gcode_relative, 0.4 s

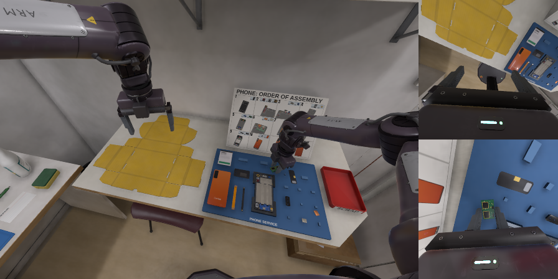R 535 -382 21, 0 1 -100, -99 -13 0, 29. L 536 111 339, 0 0 -100, 0 -100 0, 110. Base. Camera 136 -13 703, 67 -9 -74, -13 -99 0

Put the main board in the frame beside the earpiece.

T1 G91 G1 X0.4 Y-0.8 Z5.6 A0.0 B0.0 C0.0 S25.3
